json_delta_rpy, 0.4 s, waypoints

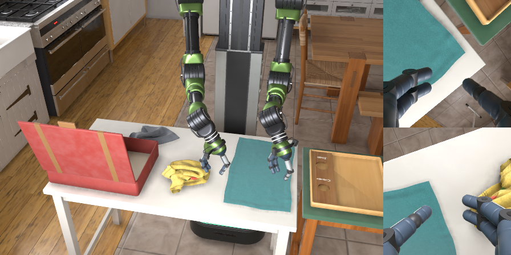R 635 -14 149, 3 0 -100, -23 -97 0, 42, tips 0 -30 146, 12 29 147, -12 29 147. L 632 250 167, 5 7 -100, 75 66 8, 41, tips 0 30 145, 12 -28 147, -12 -29 146. Base. Camera 1919 169 1232, -81 -17 -56, -20 98 -1

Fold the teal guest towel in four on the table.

{"right": {"position": {"x": 8.1, "y": 81.4, "z": 18.0}, "rotation": {"roll": 0.1, "pitch": 1.1, "yaw": 2.2}, "index": {"index_x": 0.0, "index_y": 0.5, "index_z": -0.2}, "middle": {"middle_x": 0.0, "middle_y": 0.5, "middle_z": -0.2}}, "left": {"position": {"x": 4.0, "y": 36.2, "z": -0.2}, "rotation": {"roll": -3.7, "pitch": 2.8, "yaw": 2.9}, "thumb": {"thumb_x": 0.0, "thumb_y": 0.7, "thumb_z": -0.3}, "index": {"index_x": 0.0, "index_y": -0.2, "index_z": -0.1}, "middle": {"middle_x": 0.0, "middle_y": -0.4, "middle_z": 0.1}}, "base": {"forward": 0.0, "left": 0.1, "turn_left": 0.0}}
